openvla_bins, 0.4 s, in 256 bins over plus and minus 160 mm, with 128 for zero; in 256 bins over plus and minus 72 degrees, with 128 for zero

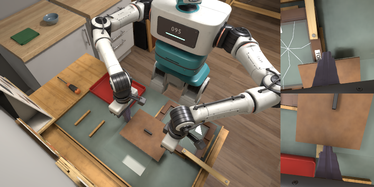R -59 115 829, 4 60 80, -59 66 -46, 0. L 128 222 746, 1 57 82, -59 67 -46, 0. Base. Camera 798, -2 -59 -81

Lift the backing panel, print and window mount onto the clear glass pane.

98 134 125 128 128 128 0 98 133 124 128 128 128 1 128 128 128
